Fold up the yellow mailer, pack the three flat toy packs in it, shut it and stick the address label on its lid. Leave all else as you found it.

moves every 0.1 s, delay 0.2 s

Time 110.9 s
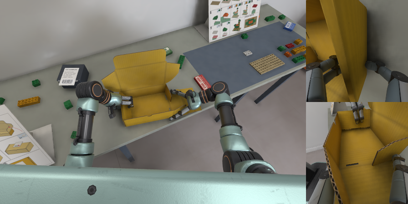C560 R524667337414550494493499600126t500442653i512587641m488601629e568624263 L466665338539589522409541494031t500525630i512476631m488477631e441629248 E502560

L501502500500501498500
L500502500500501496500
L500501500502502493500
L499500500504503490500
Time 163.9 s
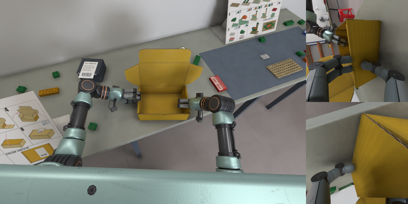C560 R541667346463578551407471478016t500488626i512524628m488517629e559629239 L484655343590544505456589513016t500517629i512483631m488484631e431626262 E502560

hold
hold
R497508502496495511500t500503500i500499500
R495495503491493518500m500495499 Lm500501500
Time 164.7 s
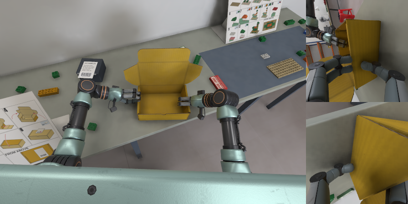C560 R539666345455579541411460479018t500485627i512523628m488517630e561629242 L483655342590544505456589513016t500517628i512483630m488484630e430626260 E502560

Rt500506498i500501500m500498498
hold
R496500502500499502500t500508497i500499499m500497498
R496498501500498505500t500513493i500494497m500492496
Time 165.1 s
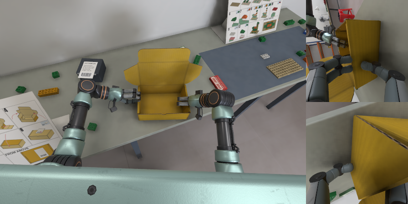C560 R539666346460581543408465481018t500484628i512524629m488516630e559629242 L484655343590544505456589513016t500517628i512483630m488484630e430626261 E502560

R497495500500497507500t500516490i500491496m500489494 Li500525485
R497495500500497507500
R496496501500497506500t500517491i500495499m500487494 Lt500498502
R497497501500497507500t500517491
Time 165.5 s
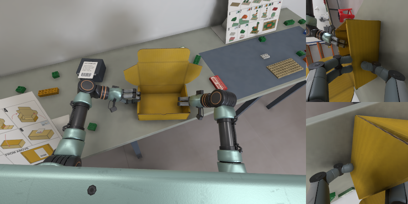C560 R540665345454579541411460478015t500485627i512518627m488515630e564629242 L483655342590544505456589513016t500517628i512483630m488484630e430626261 E502560

R497496500500496510500
R498496500500494512500t500517490m500489493
R498496501501494513500
R498496501501496510500
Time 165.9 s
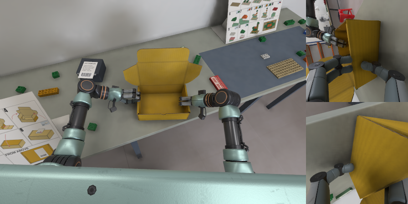C560 R540665345447575539416453475014t500485628i512518627m488514631e570628244 L484655342590544505456589513016t500517629i512483630m488484630e430626261 E502560

hold
hold
hold
R497498502505501499500t500517489m500488491
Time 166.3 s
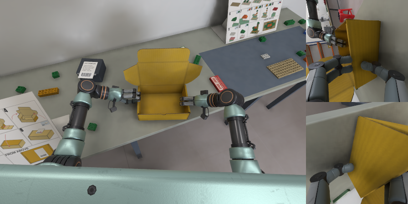C560 R540665345440571536420447472015t500485628i512520628m488515632e573628244 L484655342590544505456589513016t500517629i512483630m488484630e431626260 E502560

R498500503509504494500 Lm500501501
R498501503510505492500
R497503504508505492500t500512494m500487490
R497505503505504495500t500510496i500495499m500486489 Lt500498502
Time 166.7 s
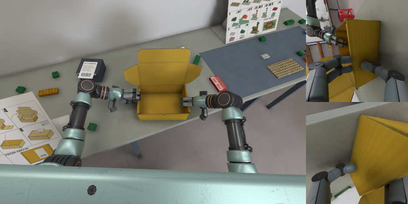C560 R540665345449573545414457473009t500491624i512519627m488515632e568629241 L483655343590544505456589513016t500517629i512483631m488484631e430626261 E502560

R497507503504502497500
R497510503503501497500
R497512503502500497500i500495498m500487491
R497514503502500497500 Li500525484m500501500
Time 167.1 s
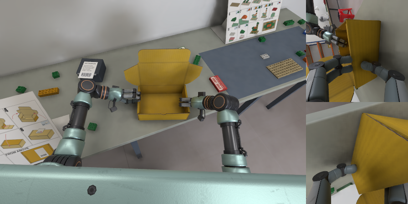C560 R541666346455575548411464474008t500492623i512519627m488515632e565629240 L484655343590544505456589513016t500517629i512483631m488484631e431626261 E502560

R497516502502500497500 Lt500498502
R497518502502500497500
R497520502502500497500
hold
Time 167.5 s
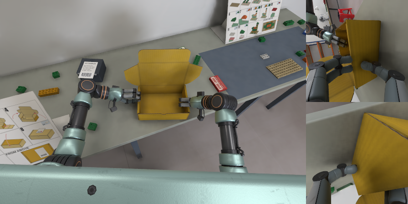C560 R541666347458577548409467474008t500492622i512519627m488515631e563629241 L484655343590544506456589513016t500517629i512483631m488484631e431626262 E502560

hold
L500502503499500500500
Rt500508500
R497519501
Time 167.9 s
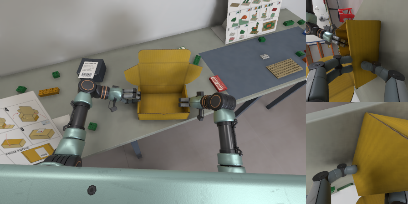C560 R541666347460578548409469474008t500492622i512519627m488515631e562629241 L484655344590544506456589512016t500518629i512484631m488484631e431626262 E502560

Lt500496501
L500502503499500500500
Lt500495500i500522483m500499500
hold
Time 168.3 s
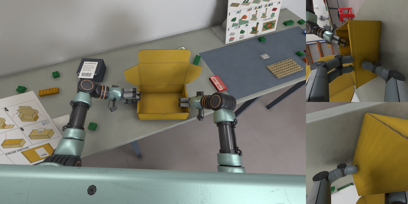C560 R541666347460578549408469474008t500493622i512519627m488515631e562629241 L483654343589544506455589511016t500519630i512486632m488485631e430626261 E502560

Li500520482
L500502503500500500500t500494499
hold
Li500519482
Lt500493498
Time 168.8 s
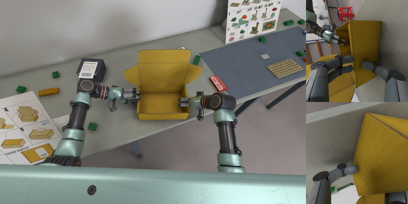C560 R541666347460578549408469474008t500493622i512519627m488515631e562629241 L483654343589545507455589511017t500519630i512486631m488484631e430626261 E502560

Li500518482
R497514501502500502500t500504499i500497499m500492496 Lt500500499i500511484m500493500
R498504501502500505500t500501500i500499500m500499500 Lt500507499i500505486m500488499
R499496500501500506500t500499500i500501500m500501500 L499501502t500509500i500502488m500489500
R500490498500500503500t500497501i500503500m500502500 L496500499t500511502i500501490
R501481495497499502500t500496501i500504500m500503499 L494494495501500501500t500510503i500500493
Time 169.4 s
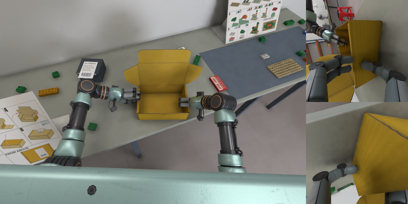C560 R540665345457576548410464476009t500492622i512520627m488517632e563629238 L484655343589545507455589511025t500522627i512484627m488475630e431626259 E502560

R502473492492498503500t500490504i500508501m500508499 L493484495501499505500t500508503i500499496m500499500
R503466493488497507500t500485504i500512505m500511498 L494475497500498510500t500503501i500498498
R503462494483494512500t500485505i500513507m500510498 L494468499500498515500t500499500i500497500
R504466496484494513500t500489503i500512506m500507498 L494471499500498515500t500497499i500497501
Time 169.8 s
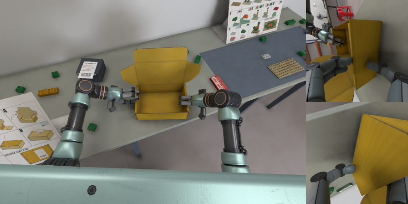C560 R540658343454579541411460478022t500486625i512526628m488523632e567628243 L482651342587548508451586511038t500531630i512481623m488472631e430626257 E502560

R504480498491496508500t500494503i500503502m500502499 L497484499i500494505
Ri500496497m500498500 Li500494507
Rt500498501i500491496 L499499499500500500500i500494507
Ri500492497m500497501
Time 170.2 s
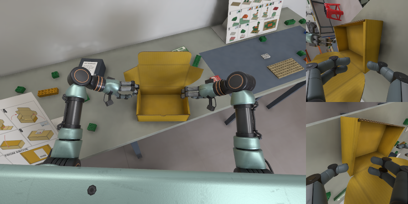C560 R541647341441577524419445481045t500472629i512537634m488531630e575626251 L480643341578562510437577509038t500529630i512477625m488472631e430626258 E502560

R500500499 L500500499
hold
hold
hold
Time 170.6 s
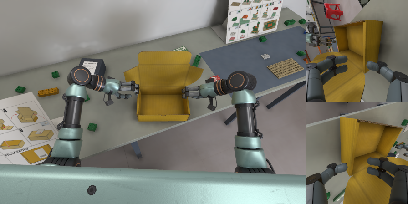C560 R541647341441577524419444481040t500471629i512529631m488528631e575626251 L480643341578562510437577509040t500529630i512472631m488472631e430626258 E502560

R500499498
R501499497
hold
hold
hold
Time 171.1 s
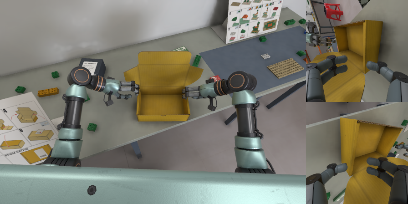C560 R541647341441577524419444481040t500471629i512528631m488528631e576626251 L480643341578562510437577509040t500529630i512472631m488472631e430626258 E502560

R500498500 L500498499
R500494500e500495501 L500494499e500495501
R500488499e500488501 L500488500e500488501
R500482499e499481500 L500482500e500481501
R500477499e500478501 L499477499e500478501
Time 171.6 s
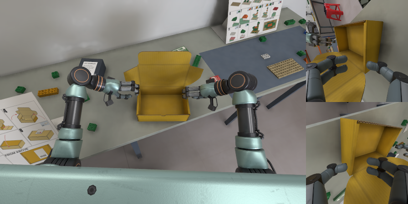C560 R541647341441577524419444481040t500471629i512528631m488528631e576626251 L480642341578562510438578509040t500529630i512472631m488472631e430626258 E502560

R500472499e500477502 L500472499e499477502
R500473499e500478502 L500473499e500478502
R500476499e500478501 L500476499e500478501
R500478499e500478501 L500478499e500478501
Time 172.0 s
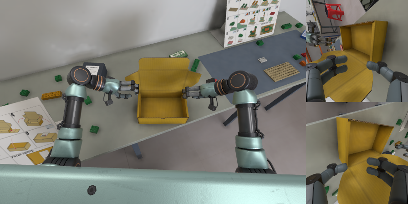C560 R541645341441577525419445481040t500471629i512528631m488528631e576625251 L480641342578562510437577509040t500529630i512472631m488472631e430625259 E502560

R500478499e500479501 L500478499e500478501
R499478499e500479501 L500477499e500478501
R499479499e499479500 L500479499e500479501
R500479499e500479500 L500479499e500479500
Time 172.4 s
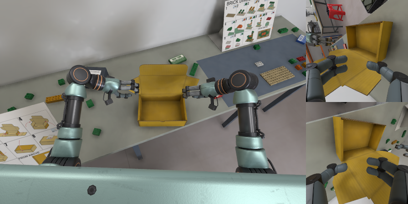C560 R541645341441577525419444481040t500471629i512528631m488528631e576625251 L480641342578562510437577509040t500529630i512472631m488472631e430625259 E502560

R500479499e500479501 L500479498e500479500
R500479499e500479501 L500479498e500479500
R500478499e500479501 L500479499e500478501
R500479499e500478501 L500479499e500478501
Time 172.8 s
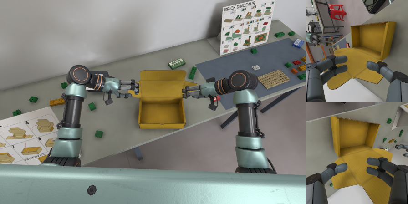C560 R541645341441577524419444481040t500471629i512528631m488528631e576626251 L480641341578562510437577509040t500529630i512472631m488472631e430626259 E502560

R500478499e500478501 L500478499e500478501
R500479499e500478500 L500478499e500478501
R500482499e499479499 L500481499e500478500
R500489499e499484499 L500488499e501483500
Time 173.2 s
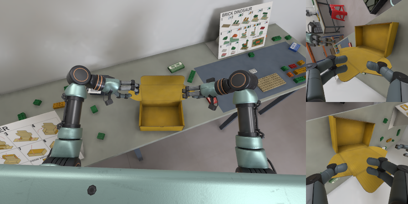C560 R541646341441577525419444480040t500471629i512528631m488528631e576626251 L480641341578562510437577509040t500529630i512472631m488472631e430626259 E502560

R500494499
hold
hold
hold
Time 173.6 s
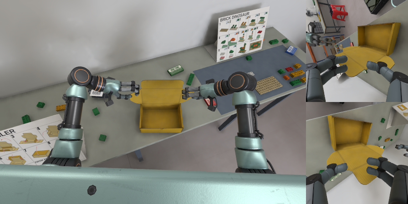C560 R541648341441577524419444481040t500471629i512528631m488528631e576626251 L480643341578562510437577509040t500529630i512472631m488472631e430626258 E502560

hold
hold
Lt500505506i500495506m500495506
Lt500518514i500480514m500480514
Lt500534516i500465516m500465516
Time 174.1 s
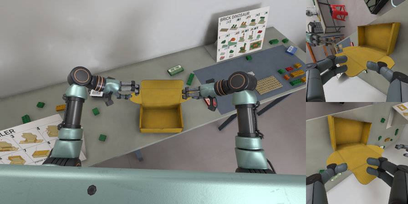C560 R541647341441577524419444481040t500471629i512528631m488528631e576626251 L480643341578562510437577509042t500530631i512471632m488471632e430626258 E502560

Lt500540510i500461510m500461510
hold
Lt500515499i500487499m500487499
hold
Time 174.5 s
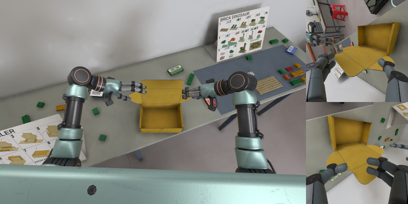C560 R541647341441577524419444481040t500471629i512528631m488528631e576626250 L480643341578562510437577509126t500573646i512428647m488428647e430626258 E502560

hold
L478493499501499508500t500496500i500504500m500504500
L456488500503497516500t500488500i500512500m500512500
L445485500504496520500
L444486499504496521500t500490499i500511499m500510499
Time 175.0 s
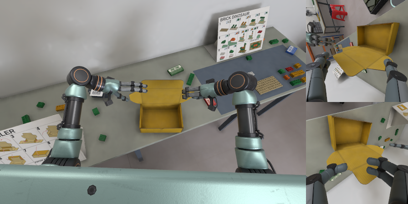C560 R541647341441577524419444481040t500471629i512528631m488528631e575626250 L474641341573567512432573509126t500573646i512429647m488429647e424625259 E502560

L446485498504495521500t500493499i500511499m500510499
R500499499 L448486497505495521500t500494500i500511500m500511500
L448485497505495522500t500494500i500512500m500512500
L447485496505495523500t500494500i500513500m500513500
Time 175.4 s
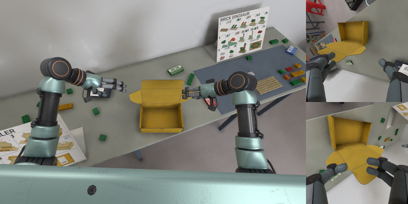C560 R541647341441577524419444481040t500471629i512528631m488528631e576626250 L451636342550584520413549508099t500560646i512444646m488443646e408619258 E502560

L447484495506494523500t500493500i500512500m500512500
L452485494507495522500t500492500i500512500m500512500
L470490496504497514500t500491500i500505500m500505500
L489495498t500491500i500505500m500505500
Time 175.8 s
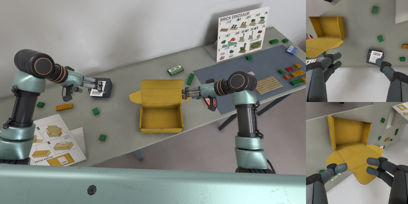C560 R541647341441577524419444481040t500471629i512528631m488528631e576626251 L426630340514594532401514503075t500551646i512460646m488459647e393611255 E502560

L500499499500500501500t500491500m500503500
Lt500491500m500503500
Lt500498500i500505500m500505500
Lt500489498i500511498m500512498
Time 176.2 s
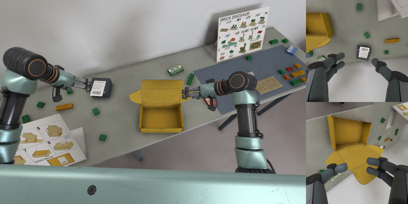C560 R541647341441577524419445481040t500471629i512528631m488528631e576626251 L423629340510594533400509502061t500542646i512464647m488463647e392610255 E502560

Lt500497500i500502500m500502500
L500499499i500497500m500497500
B500500497
B499502489
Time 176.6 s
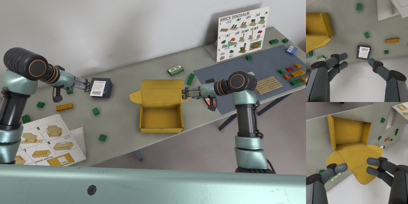C560 R541647341441577525419445481040t500471629i512528631m488528631e576626251 L423629340510594533400509502049t500535645i512469646m488469646e392610255 E502560

B499504478
B499506466
B499507455
B498509445
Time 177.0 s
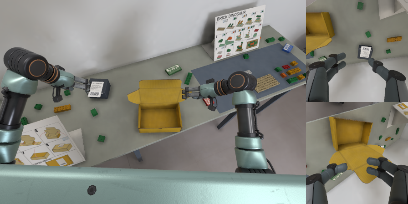C560 R541647341441577524419445481040t500471629i512528631m488528631e576626251 L423629340510594533400509502054t500536646i512465646m488465646e392610255 E502560

B498511435
B498512428
B497512424
B497513419
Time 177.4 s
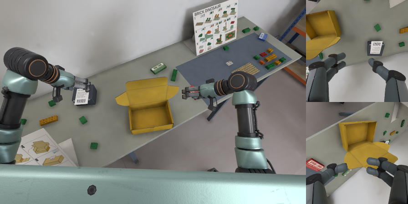C560 R541647341441577524419444481040t500471629i512528631m488528631e576626251 L423629340509594533400509502054t500536646i512465646m488465646e392610255 E502560

B497513419
B498514417
B498513420
B498513424
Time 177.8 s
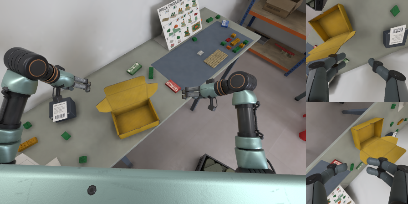C560 R541647341441577525419444480040t500471629i512528631m488528631e576626251 L423629340509594533400509502054t500536646i512465646m488465646e392610255 E502560

B498511432
B498510440
B498508448
B498507457
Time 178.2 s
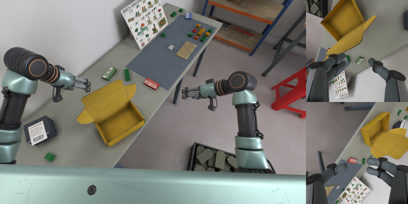C560 R541647341441577524419444481040t500471629i512528631m488528631e576626251 L423629340510594533400509502054t500536646i512465646m488465646e392610255 E502560

B499505468
B500503481
B501501492
B504500498
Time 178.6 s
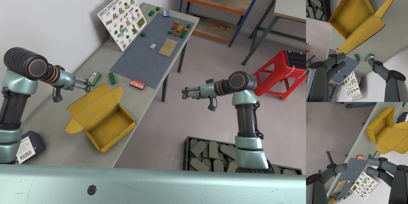C560 R541647341441577525419444480040t500471629i512528631m488528631e576626251 L423629340509594533400509502054t500536646i512465646m488465646e392610255 E502560

B511500499
B520500498
B529500497
B536500496
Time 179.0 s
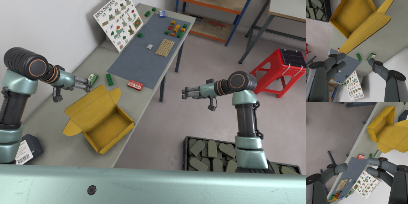C560 R541647342441577525419445480040t500471629i512528631m488528631e576626254 L423629341510594533400509502054t500536646i512465646m488465646e392611258 E502560

B542500495
B549499494
B554499494
B559499493
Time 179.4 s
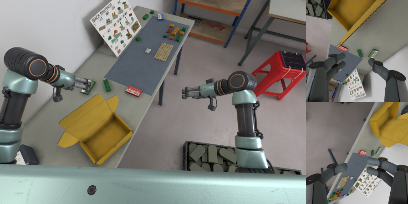C560 R541647341441577525419445481040t500471629i512528631m488528631e576626254 L423629341510594533400509502054t500536646i512465646m488465646e393610259 E502560

B563500493
B566500493
B567499492
B569499492
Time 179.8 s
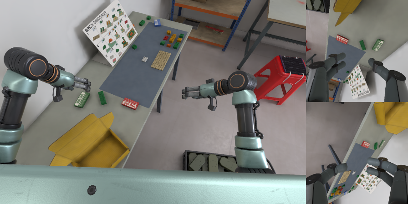C560 R541647341441577524419444481040t500471629i512528631m488528631e576626251 L423629341509594533400509502054t500536646i512465646m488465646e392610255 E502560

B569499492
B568499492
B566499492
B563500493
